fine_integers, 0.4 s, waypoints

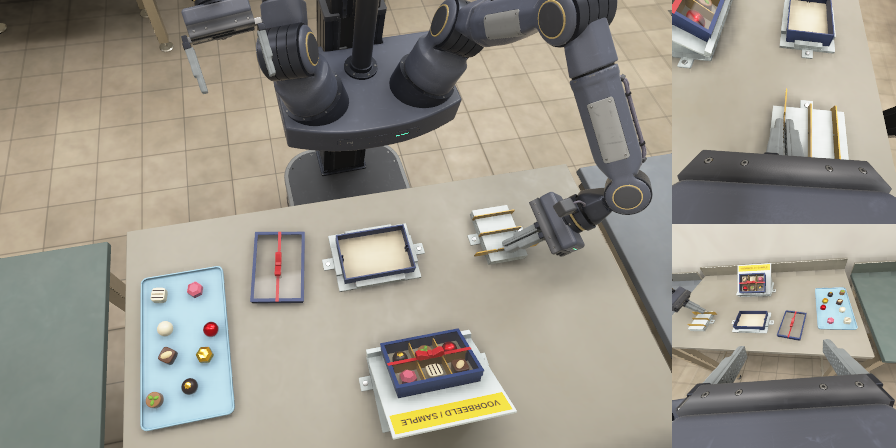R 233 -313 270, 81 11 -58, 12 -99 -3, 110. L 560 157 41, -2 -64 -77, -100 3 0, 3. Camera 827 -290 851, -43 12 -89, 22 97 3
23299,-31290,26992,-27188,-1365,-13981,11000,55988,15717,4118,17870,-18364,6465,270

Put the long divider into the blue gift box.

23236,-31281,27006,-27182,-1366,-13994,11000,55985,15735,4590,17814,-18406,6556,47
